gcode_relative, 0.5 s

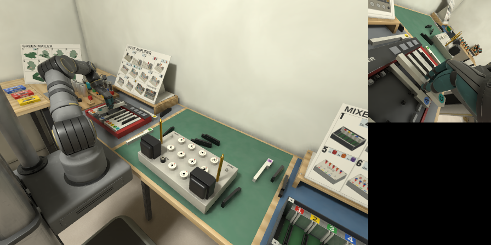R 355 334 96, 1 0 -100, 6 -100 0, 7, tips 13 30 106, 19 50 107, 3 49 106. Base. Camera -87 -539 610, 65 51 -56, 64 -77 5

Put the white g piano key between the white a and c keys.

G91 G1 X0.6 Y9.0 Z-13.2 A0.1 B0.1 C0.5 S0.0
